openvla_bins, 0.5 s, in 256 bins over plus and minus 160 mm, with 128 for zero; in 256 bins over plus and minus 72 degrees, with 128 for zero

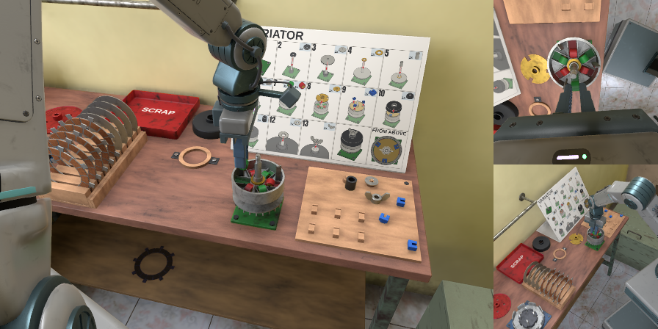R -10 -12 710, 2 76 65, -18 64 -75, 13. Camera 578, -2 -77 -64

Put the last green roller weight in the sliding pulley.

129 141 139 127 129 129 16
